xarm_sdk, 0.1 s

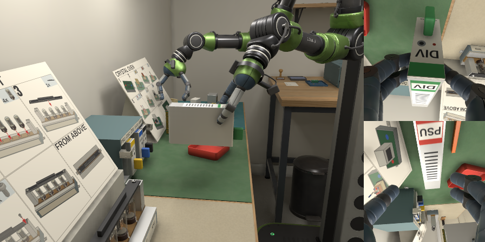R 595 58 1001, -1 49 -87, -100 0 1, 70, tips 0 -44 146, 12 43 146, -12 43 146. L 394 469 1057, 48 -2 -87, 1 100 -2, 28, tips 0 23 145, 12 -22 146, -12 -22 146. Base. Camera 376 1216 1286, 15 -94 -31, -99 -15 -2
right.set_servo_cartesian([594.8, 58.3, 1001.1, 179.6, 29.3, -90.1])
right.set_gripper_position(471)
right.move_thumb(0.0, -44.0, 145.6)
right.move_index(11.5, 42.7, 146.5)
right.move_middle(-11.5, 43.4, 146.4)
left.set_servo_cartesian([394.3, 469.5, 1056.6, -178.6, 29.0, -180.0])
left.set_gripper_position(190)
left.move_thumb(0.0, 23.5, 145.3)
left.move_index(11.5, -21.8, 146.0)
left.move_middle(-11.5, -21.7, 145.8)
base.move(0.0, 0.0, 0.0)

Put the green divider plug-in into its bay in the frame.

right.set_servo_cartesian([595.2, 59.0, 1000.9, 179.6, 29.1, -90.1])
right.set_gripper_position(473)
right.move_thumb(0.0, -43.7, 145.5)
right.move_index(11.5, 42.5, 146.3)
right.move_middle(-11.5, 43.7, 146.5)
left.set_servo_cartesian([394.6, 470.3, 1057.0, -178.5, 29.3, -179.9])
left.set_gripper_position(88)
left.move_thumb(0.0, -11.4, 128.3)
left.move_index(11.5, 5.3, 135.8)
left.move_middle(-11.5, 9.5, 129.9)
base.move(0.0, -32.4, 0.1)
